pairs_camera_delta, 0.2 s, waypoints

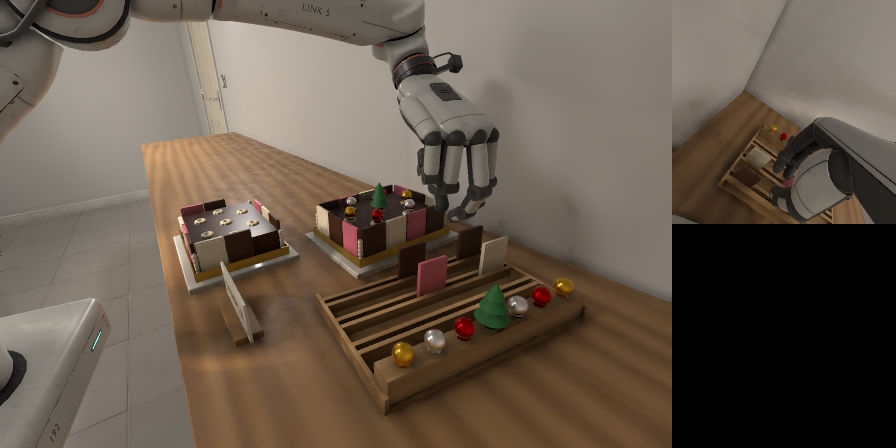R 181 -31 515, 5 91 40, 41 35 -84, 19, tips 21 47 177, 34 86 178, 9 87 178, -14 57 94, -30 55 85. Camera 1121, -6 -91 -41

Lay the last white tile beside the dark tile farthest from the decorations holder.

position x=+60 y=+26 z=-20 rotation rx=+0.0 ry=+0.3 rz=-0.7 grip=-1 thumb thumb_x=+0 thumb_y=+0 thumb_z=+0 index index_x=+0 index_y=+0 index_z=+0 middle middle_x=+0 middle_y=-1 middle_z=+0 ring ring_x=+0 ring_y=+1 ring_z=-1 little little_x=+0 little_y=+0 little_z=-1
